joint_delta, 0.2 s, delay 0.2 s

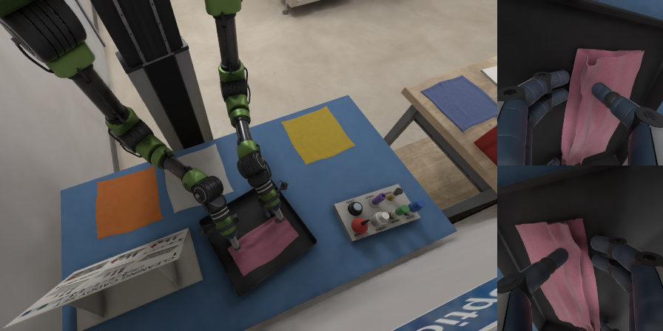R joints -21 2 92 -33 -40 -140, 591 -83 854, 35 0 -94, -93 6 -35, 25, tips 0 -22 145, 12 20 147, -12 21 146. L joints -21 1 92 -33 -39 -140, 591 89 853, 35 0 -94, 93 7 35, 25, tips 0 22 145, 12 -20 146, -12 -21 147. Torso joints 688. Base. Camera 768 -104 1738, -41 23 -88, 53 85 -3

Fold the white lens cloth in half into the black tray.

R502503503529475474508t500496500i500505500m500504500 L500506504529467470508t500504500i500496500m500496500 B500500500
